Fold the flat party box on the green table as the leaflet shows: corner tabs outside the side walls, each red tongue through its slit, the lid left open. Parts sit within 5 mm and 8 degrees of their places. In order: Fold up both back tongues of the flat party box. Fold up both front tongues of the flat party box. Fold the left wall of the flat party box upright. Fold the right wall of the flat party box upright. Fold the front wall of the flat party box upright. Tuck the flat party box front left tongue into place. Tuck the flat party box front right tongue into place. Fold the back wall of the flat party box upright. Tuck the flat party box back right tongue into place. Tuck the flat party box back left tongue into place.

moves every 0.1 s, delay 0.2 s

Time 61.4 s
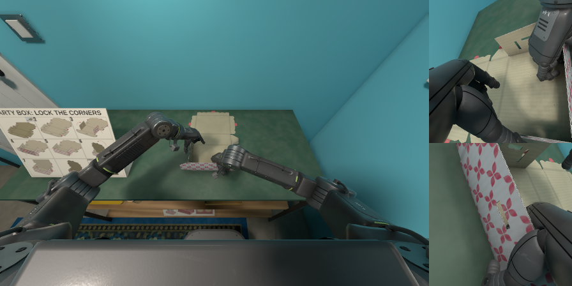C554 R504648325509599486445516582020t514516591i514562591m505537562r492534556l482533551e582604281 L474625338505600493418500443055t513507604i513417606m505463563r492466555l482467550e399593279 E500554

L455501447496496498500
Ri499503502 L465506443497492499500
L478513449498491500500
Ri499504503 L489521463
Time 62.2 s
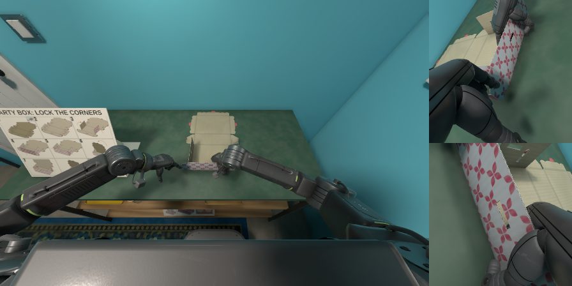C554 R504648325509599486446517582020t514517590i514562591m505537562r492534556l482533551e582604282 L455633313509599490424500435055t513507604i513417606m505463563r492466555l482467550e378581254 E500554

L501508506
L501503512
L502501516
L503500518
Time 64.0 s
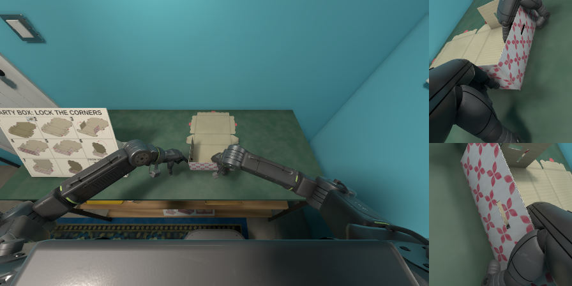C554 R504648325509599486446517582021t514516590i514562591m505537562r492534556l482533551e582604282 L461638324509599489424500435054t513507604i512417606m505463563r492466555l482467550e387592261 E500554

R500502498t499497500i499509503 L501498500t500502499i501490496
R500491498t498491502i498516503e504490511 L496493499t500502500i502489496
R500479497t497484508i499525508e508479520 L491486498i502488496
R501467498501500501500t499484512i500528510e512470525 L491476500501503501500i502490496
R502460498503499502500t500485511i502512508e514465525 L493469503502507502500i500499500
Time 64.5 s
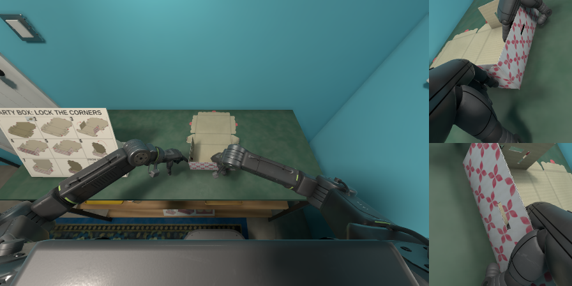C554 R504646325509599486446517582031t513511592i512571594m505537562r492534556l482533551e582603282 L460637323509599489424500435059t513509604i513412604m505463563r492466555l482467550e387591261 E500554

R503458498505498503500t502492506i501497505e517463522 L497467506503512502500i499504502
R504460498506498504500t501497502i500493503e517462519 L501471510504516502500i499505502
R504467498505497505500t500499500e517466514 L509481515504520502500
R506474499505497504500e516476506 L519490518504522502500
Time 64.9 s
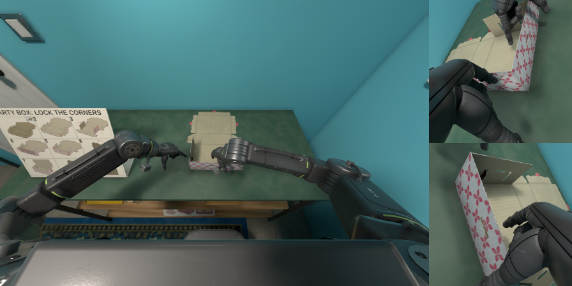C554 R504632324507599491444511582056t513493604i513587605m505537562r492534556l482533551e589589292 L458627325506599491417500444059t513509604i513411604m505463563r492466555l482467550e384586264 E500554

R512484498503496504500e519483497 L532496520504523502500
R519491497501494505500 L542498520504524501500
R528495495499492506500 L550499521504525501500e540505548
R537497493498491507500e541487469 L554499521504524501500e541496551
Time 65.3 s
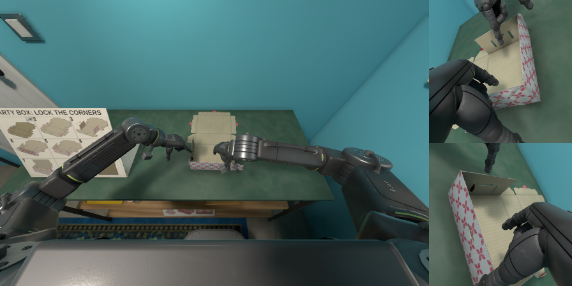C554 R508625324502600496440505580056t513493604i513586605m505537562r492534556l482533551e595582292 L467624332502600495405500468059t513509604i513412604m505463563r492466555l482467550e393589275 E500554

R545498491497490508500 L554498520504523501500e541490549
R548499489496490508500 L549499518504520501500e541492541
R546499487497492506500 L535500512503514500500
R541500484497494505500 L520504507502508500500
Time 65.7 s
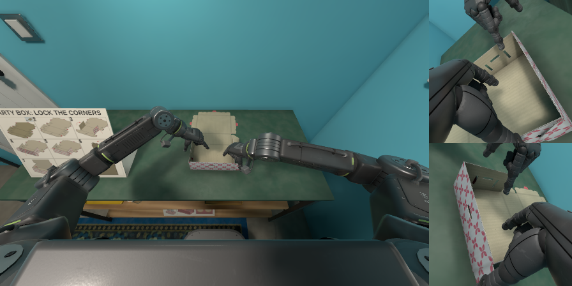C554 R521624321494600493431501572056t513493604i513586605m505537562r492534556l482533551e609576280 L484624339500600498400500495059t513509604i513412604m505463563r492466555l482467550e407588291 E500554

R533507477 L507511502
R525514471 L501520500
R515520475 L499528499
R507522484 L499533499
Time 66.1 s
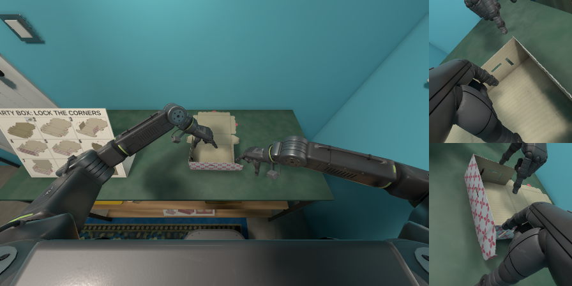C554 R532626316490599490427500568056t513493604i513586605m505537562r492534556l482533551e617570270 L489627341500600499400500502059t513509604i513412604m505463563r492466555l482467550e411588295 E500554

R502523492 L499534499
R500522496 L499531499
R499518497 L499522499
R499514497 L499513499
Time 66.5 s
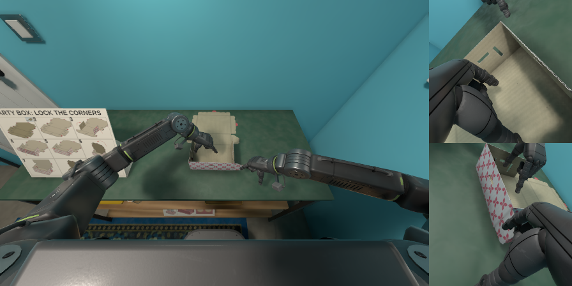C554 R535633310490599490427500568056t513493604i513586605m505537562r492534556l482533551e620570265 L489637341500600499400500502059t513509604i513412604m505463563r492466555l482467550e413592293 E500554

R499509498 L499506499
hold
hold
R500500499
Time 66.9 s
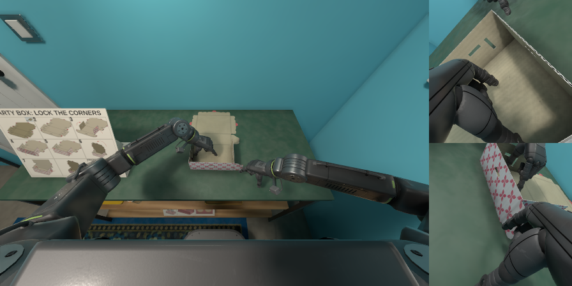C554 R535638310490599489427500568056t513493604i513586605m505537562r492534556l482533551e619572265 L489642341500600500400500502059t513509604i513412604m505463563r492466555l482467550e414594292 E500554

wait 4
R499499499
hold
hold
R499500500 L497503501500501500500
R499500502500501500500 L494507502
R500501504 L493510502
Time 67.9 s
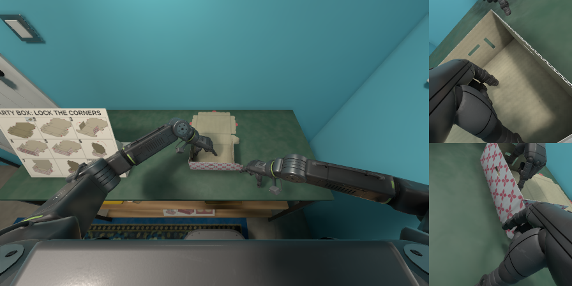C554 R535638310490599490427500568056t513493604i513586605m505537562r492534556l482533551e619572265 L489643342500600500400500502059t513509604i513412604m505463563r492466555l482467550e414594292 E500554

R500501505 L495511500
R500500506 L497508499
R499499506
R499499508
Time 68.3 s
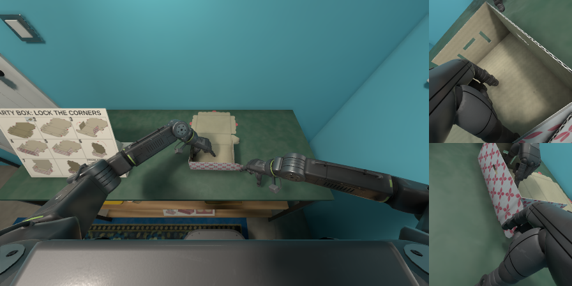C554 R535639312490599489428500569056t513493604i513586605m505537562r492534556l482533551e618573265 L487646342500600500400500503059t513509604i513412604m505463563r492466555l482467550e415595291 E500554

R499500510
R498500513
R497500516
R494499517
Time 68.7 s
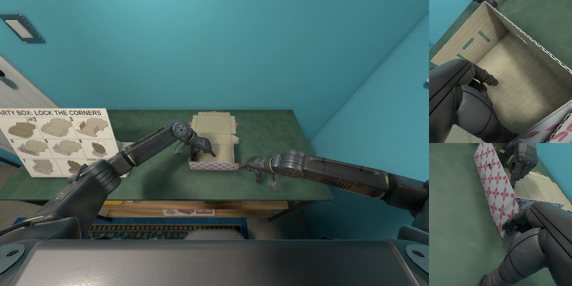C554 R535639315490599489428500569056t513493604i513586605m505537562r492534556l482533551e617573268 L487646342500600500400500503059t512509604i513412604m505463563r492466555l482467550e414595291 E500554

R491499515
R489499511 Li500501500
R489499508i499501499 Lt500499500
R490499505i499502499 Li500502500
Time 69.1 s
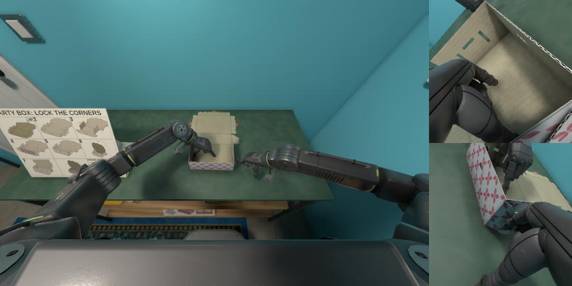C554 R532639321490599489428500569056t513493604i513585605m505537562r492534556l482533551e615575271 L487646342500600500400500503059t512509604i513412604m505463563r492466555l482467550e414595291 E500554

R491499503 Li501502501
hold
Ri500505499 Lt501498500
Ri501507498
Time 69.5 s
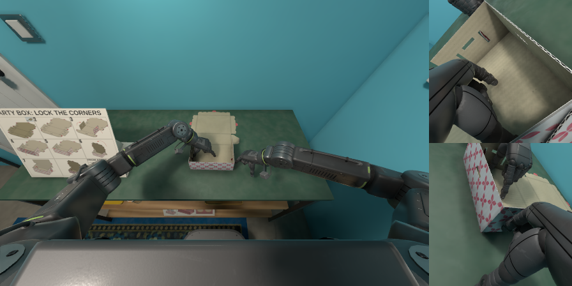C554 R530638322490599489428500569054t513493604i512582606m505537562r492534556l482533551e613577274 L487646342500600500400500503060t512510603i513412604m505463563r492466555l482467550e414595291 E500554

Li500503501
Ri501508498
Lt501497501
R503500499499502502500t500497499i502512496 L499502499500500497500i500502501
R513499498495504505500i502513495 L498499499500500493500t501496501
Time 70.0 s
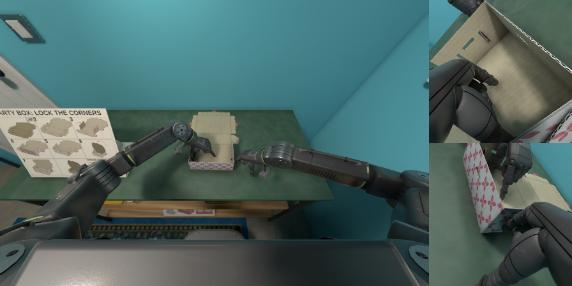C554 R530638322490599490428500569055t513493604i512583606m505537562r492534556l482533551e613577274 L487646342500600500400500503059t513510603i513412604m505463563r492466555l482467550e414595291 E500554

R522498503492508509500i502512495 L497497499500500488500i501501500
R529498511489511512500 L496496499500500485500i501499500
R527498521488513514500i500498501 L496495499500500483500i500497499
R520500528488514515500i499497501 L495494500500500481500
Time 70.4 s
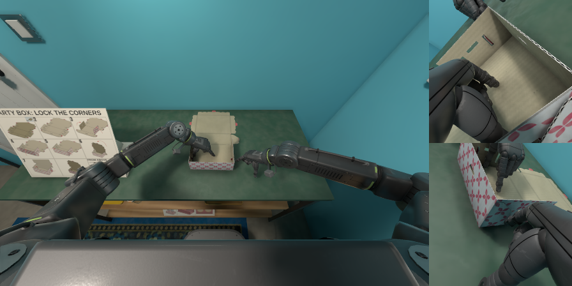C554 R534638322483597484432500573062t512490603i514593602m505537562r492534556l482533551e615575271 L487645342508600500400508503057t513509603i513416605m505463563r492466555l482467550e413595290 E500554

R512501532488514516500i499497501 L495494500499500479500
R507503534489514517500 L494493500499500477500
R504503536489515518500 L493493499499500477500
R504504537490515518500 L493493499500500478500
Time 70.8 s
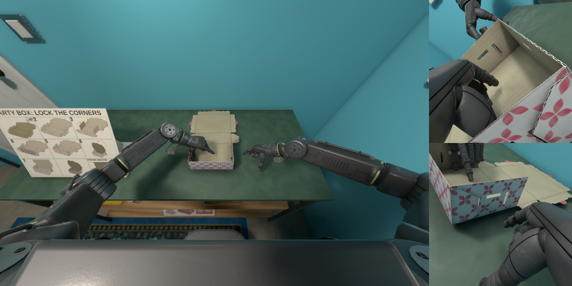C554 R540638333460588474446500584061t513490603i513590603m505537562r492534556l482533551e615574271 L486641342531595499405531503057t514508603i513413604m505463563r492466555l482467550e411599285 E500554

R504505537490515518500 L495495499500500482500t500498500
R504505537490514518500
R503505533491513516500e480520513
R502505527493511513500e483515511 L500501499
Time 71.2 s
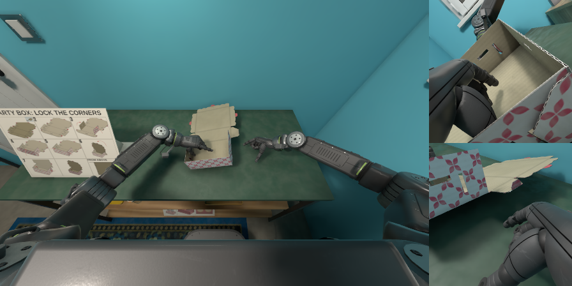C554 R541639346438573472461501592061t513490603i513590603m505537562r492534556l482533551e610582275 L485639342550587499413550503057t514508603i513413604m505463563r492466555l482467550e411602281 E500554

R501503518495508509500
Lt499498500
R500500503
Lt499498500
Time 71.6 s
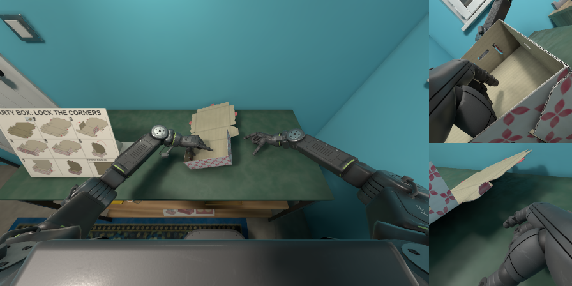C554 R542640353427563474470504595061t513490603i513590603m505537562r492534556l482533551e605586278 L485639342550586499414550503057t514508603i513413604m505463563r492466555l482467550e411602281 E500554

hold
Lt499497501
hold
hold
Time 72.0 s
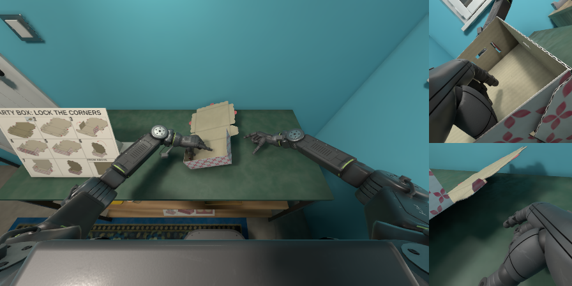C554 R542640354426563475470504595061t513490603i513590603m505537562r492534556l482533551e605586278 L484639342550586498414550503057t514508603i513413604m505463563r492466555l482467550e411602281 E500554

Lt498498500
hold
hold
hold
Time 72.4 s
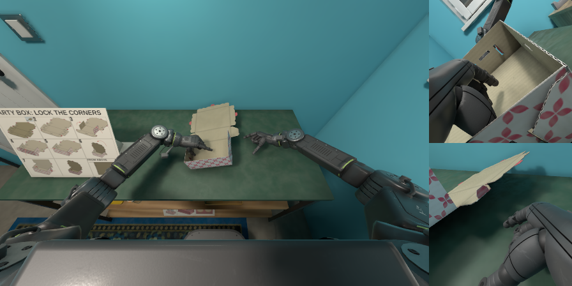C554 R542640354426563475470504595061t513490603i513590603m505537562r492534556l482533551e605586278 L485639342550586498414551503057t513507603i513413604m505463563r492466555l482467550e411602281 E500554

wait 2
R497500500500501501500 Lt498495501i500502501
R483503505499503504500 Lt498499499i500498499
R468507510498505506500
R458507510499505506500 Lt498499500
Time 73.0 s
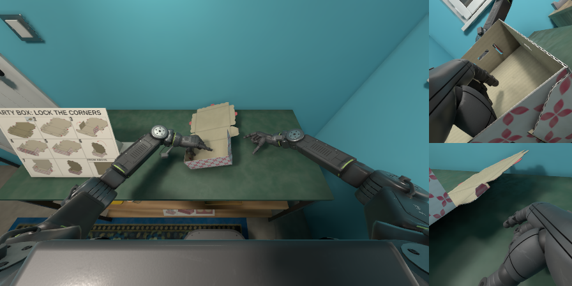C554 R541640354426562475471504596061t513490603i513590603m505537562r492534556l482533551e605586278 L484639342550586498414550503056t513507603i513414605m505463563r492466555l482467550e411602281 E500554

R457504507 L501502499500500499500
R463501503 L502503499500500503500
R471500502500501500500 L504505499500500508500
R483500500 L505508499500500513500t499499500e499491510
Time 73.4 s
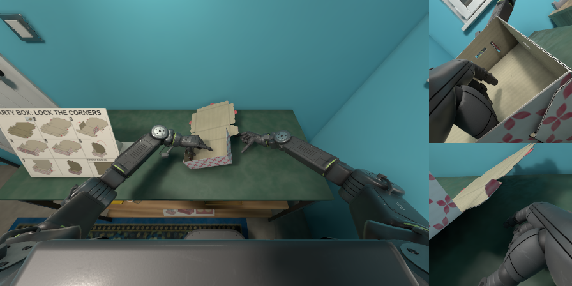C554 R528642357421557478475503597061t513490603i513590603m505537562r492534556l482533551e599591281 L485639342550587498414550503058t513507603i513411604m505463563r492466555l482467550e411602281 E500554

L506510499501500517500
R498499499499500501500 L506511499501500520500
R500499498 L506513499501500521500
R500499498498500502500i500499500 L505513499501500521500
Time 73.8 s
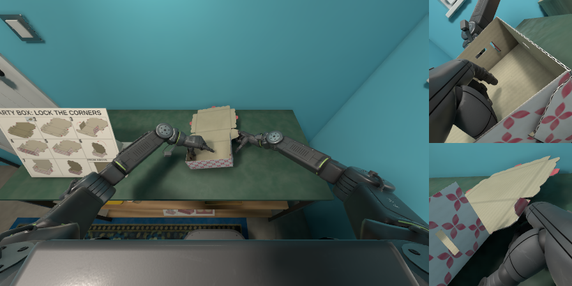C554 R522643357421557478476504597061t513490603i513590603m505537562r492534556l482533551e596592283 L486641342532595499405532503057t513507603i513411604m505463563r492466555l482467550e411599285 E500554

R500499497498500503500 L504514499501500521500
R500497497494500505500 L503514499501500518500
R499495495490501508500i501500500 L502512499500500515500
R499492495486501510500 L501510499500500509500
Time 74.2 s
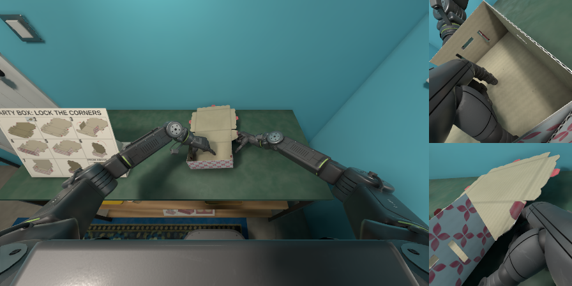C554 R522642357419554477476505597060t513490603i512588604m505537562r492534556l482533551e595592283 L487644343510600500401510503057t513506603i513410603m505463563r492466555l482467550e412596289 E500554

R499491494483501512500i502501500e498499503 Lt499500500
R499491494482501513500
R499491494483500512500i502499500 Lt500499500
R499494495488500509500i502497501 Li501501501
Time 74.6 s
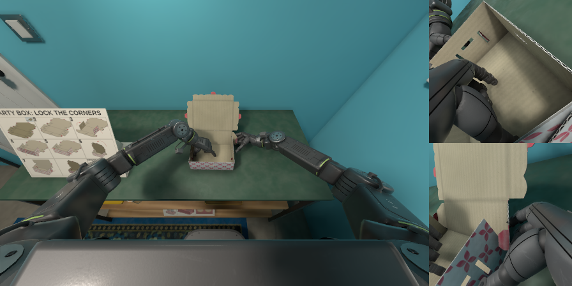C554 R522639355412537469475521595061t513490603i512590603m505537562r492534556l482533551e595592283 L487646342499600500400499503057t513507603i512411603m505463563r492466555l482467550e414594292 E500554

R499496497i502496502 Li501501500
Ri502494502
R499499499499500500500i501493502
Ri501493502
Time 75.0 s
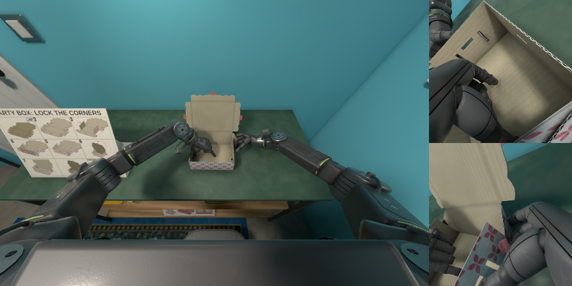C554 R522638354410526466473529592060t513490603i513588604m505537562r492534556l482533551e594593283 L487646342499600500400499503057t513507603i513412604m505463563r492466555l482467550e415594292 E500554

Ri500494502
Ri500494502
Ri500494501
hold
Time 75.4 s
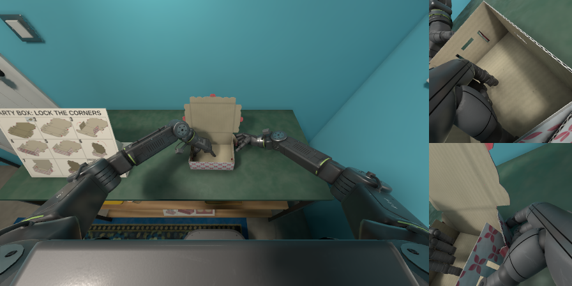C554 R522637354410526466474529592058t513490603i514583606m505537562r492534556l482533551e594593283 L487646342499600500400499503057t513507603i513412604m505463563r492466555l482467550e415594292 E500554

Li500499499
hold
hold
Ri499497501 Li501498499
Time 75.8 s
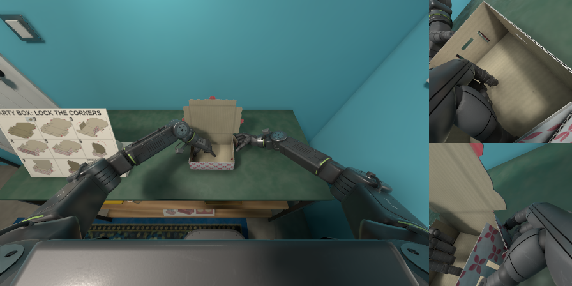C554 R522638354410526466474529592057t513490603i514581606m505537562r492534556l482533551e594593283 L487646342499600500400499503057t513507603i513412604m505463563r492466555l482467550e415594292 E500554

hold
hold
Ri499497500
Ri499498500
Ri499499500
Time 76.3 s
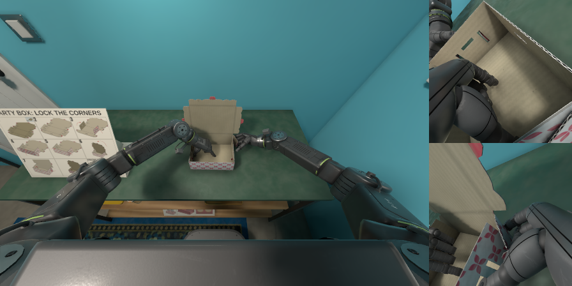C554 R522637354410526466474529592057t513489603i513581606m505537562r492534556l482533551e595593283 L487646343499600500400499503057t513507603i513412604m505463563r492466555l482467550e415594292 E500554

Li500497499
hold
Ri500499500
hold
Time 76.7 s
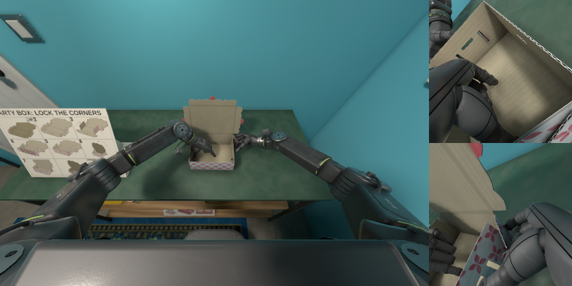C554 R522637354410526466474529592057t513489603i513581606m505537562r492534556l482533551e595593283 L487646343499600500400499503057t513507603i513411604m505463563r492466555l482467550e415594292 E500554

hold
hold
Li501500500
hold
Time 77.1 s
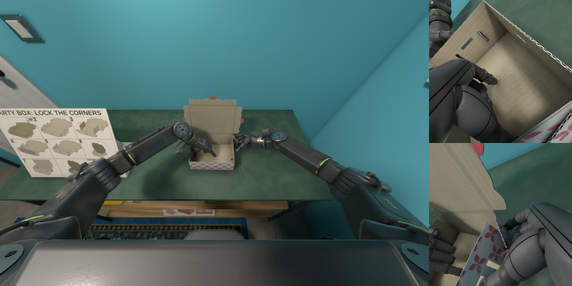C554 R522637354410527466474529592057t513489603i513582606m505537562r492534556l482533551e595593283 L487646343498600500400498503057t513507603i513410603m505463563r492466555l482467550e415594292 E500554

R499498498498501501500
R499495495493504504500
R498492493487507507500
R497489491484508509500
R496489492485510508500i501497501 Li500501500
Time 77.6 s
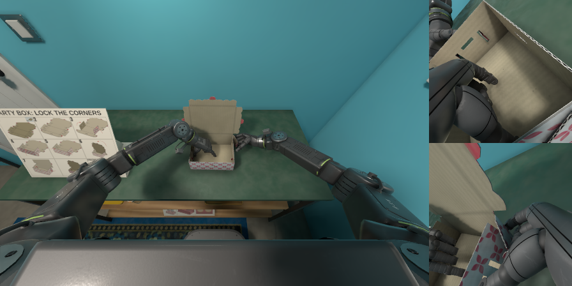C554 R522637353408523467475533591058t513489603i512582605m505537562r492534556l482533551e595593283 L487646342498600500400498503057t513507603i513410603m505463563r492466555l482467550e415594292 E500554

R494491494489514506500
R493494495493517503500i501495501
R491497496497519501500
R490498496499519500500 Li499501500
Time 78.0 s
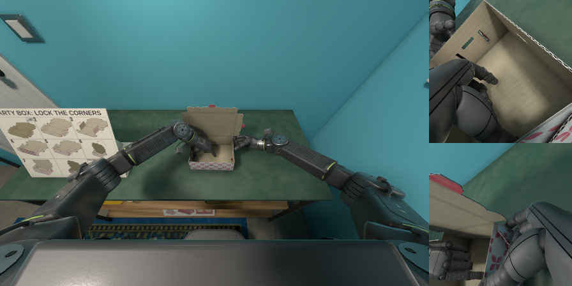C554 R520633351403510477484546588058t513489603i513584605m505537562r492534556l482533551e599592279 L487646342499600500400499503058t513507603i513410603m505463563r492466555l482467550e415594292 E500554

R489499497500519500500 Li499502501
R490499497500517500500i500495501 Li499504501
R491499498500515501500i500495501 Li499505502
R492499498500512500500i500494501 Lt500499500i500506502
